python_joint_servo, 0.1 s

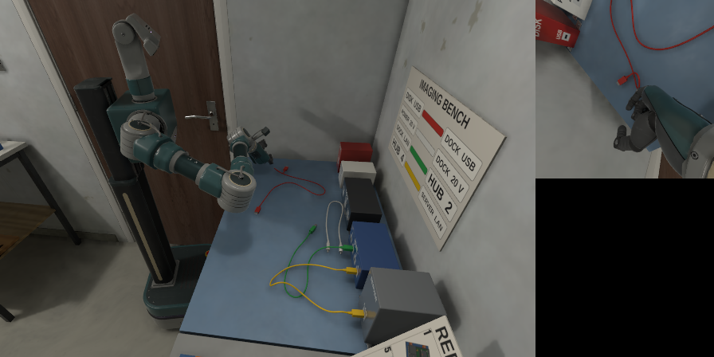R joints 71 31 -89 123 -144 65 14, 484 122 910, 38 89 -27, 37 -41 -84, 20, tips 17 23 107, 17 71 107, 7 43 74, -10 40 66, -22 39 60. Torso joints 637. Base. Camera 385 -920 1509, 7 81 -59, 100 -10 -1
arm.servo_j([1.244, 0.540, -1.545, 2.144, -2.513, 1.134, 0.246])
arm.gripper.move(0.020)
arm.move_thumb(0.017, 0.023, 0.107)
arm.move_index(0.017, 0.071, 0.107)
arm.move_middle(0.007, 0.043, 0.074)
arm.move_ring(-0.010, 0.040, 0.066)
arm.move_little(-0.022, 0.039, 0.060)
torso.move(0.637)
base.move(0.000, 0.000, 0.000)

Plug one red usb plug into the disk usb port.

arm.servo_j([1.204, 0.572, -1.479, 2.102, -2.384, 1.041, 0.332])
arm.gripper.move(0.021)
arm.move_thumb(0.017, 0.021, 0.106)
arm.move_index(0.017, 0.070, 0.107)
arm.move_middle(0.007, 0.043, 0.073)
arm.move_ring(-0.010, 0.041, 0.066)
arm.move_little(-0.021, 0.039, 0.059)
